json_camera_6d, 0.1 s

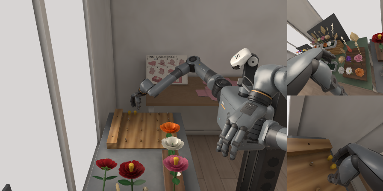R -54 78 1717, 1 91 42, -62 -32 71, 36, tips 16 21 123, 26 73 125, 6 73 125, -13 40 67. L 276 144 727, 0 91 42, 80 -25 55, 96, tips 17 13 122, 29 -106 123, 6 -107 125, -18 -107 121. Base. Camera 910, -1 -91 -42
{"right": {"position": [-0.054, 0.078, 1.717], "rotation": [-0.784, 0.272, -0.559, -0.621, -0.325, 0.713], "gripper": 0.036, "thumb": [0.016, 0.021, 0.123], "index": [0.026, 0.073, 0.125], "middle": [0.006, 0.073, 0.125], "ring": [-0.013, 0.040, 0.067]}, "left": {"position": [0.276, 0.144, 0.727], "rotation": [-0.604, -0.333, 0.724, 0.797, -0.253, 0.549], "gripper": 0.096, "thumb": [0.017, 0.013, 0.122], "index": [0.029, -0.106, 0.123], "middle": [0.006, -0.107, 0.125], "ring": [-0.018, -0.107, 0.121]}, "base": [0.000, 0.000, 0.000]}

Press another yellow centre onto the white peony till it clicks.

{"right": {"position": [-0.060, 0.073, 1.757], "rotation": [-0.803, 0.262, -0.535, -0.596, -0.336, 0.729], "gripper": 0.036, "thumb": [0.017, 0.021, 0.124], "index": [0.026, 0.073, 0.125], "middle": [0.006, 0.073, 0.125], "ring": [-0.013, 0.040, 0.066]}, "left": {"position": [0.276, 0.144, 0.727], "rotation": [-0.605, -0.332, 0.724, 0.797, -0.253, 0.549], "gripper": 0.096, "thumb": [0.017, 0.013, 0.122], "index": [0.029, -0.106, 0.123], "middle": [0.006, -0.107, 0.125], "ring": [-0.018, -0.107, 0.121]}, "base": [0.000, 0.000, 0.000]}
